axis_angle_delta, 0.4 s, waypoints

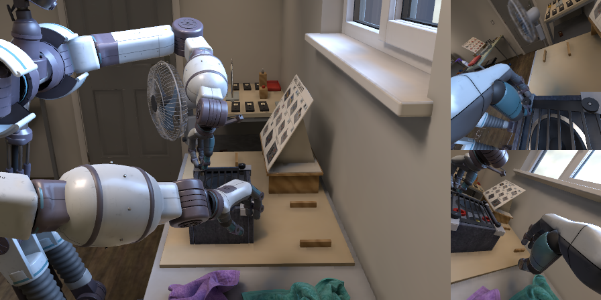R 631 -267 1036, 32 35 -88, 59 66 47, 36, tips 21 29 153, 34 86 155, 9 86 154. L 495 161 1008, -2 4 -100, 51 -86 -4, 18, tips 20 -39 153, 34 -78 155, 8 -76 155. Base. Camera 607 -1193 1588, -2 93 -37, 100 1 -3

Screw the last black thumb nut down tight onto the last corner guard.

right position: 0.0 0.0 0.0; thumb: 0.0 -0.1 0.0; index: 0.0 0.1 0.0; middle: 0.0 0.1 0.1
left position: 0.0 0.1 1.3; rotation: -0.01 -0.01 1.00 23.6; gripper: 2.8; thumb: 0.1 0.4 0.0; index: 0.0 -0.4 0.0; middle: 0.0 -0.7 -0.1
base: 0.0 0.0 0.0
